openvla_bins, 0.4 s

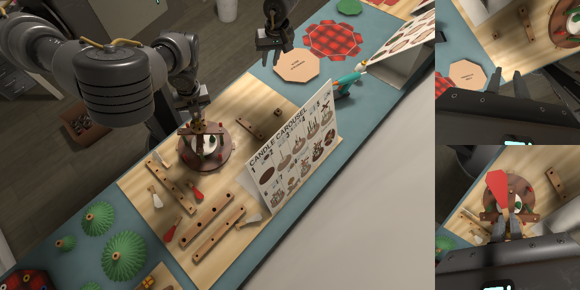R -75 -106 775, 7 41 91, 97 -25 4, 11. L 182 -291 775, 7 41 91, -100 7 4, 26. Base. Camera 877, -7 -41 -91

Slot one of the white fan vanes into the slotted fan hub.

127 125 122 128 128 128 60 128 128 128 128 128 128 60 128 128 128
